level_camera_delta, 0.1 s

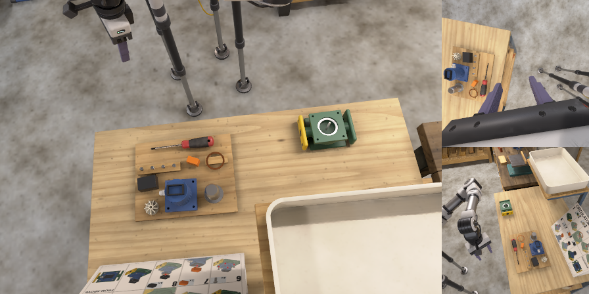R -327 695 527, -19 98 -12, -49 2 87, 56. Base. Camera 995, -9 94 33, 100 9 0

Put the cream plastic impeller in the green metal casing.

R496514467496482506500 B500500500
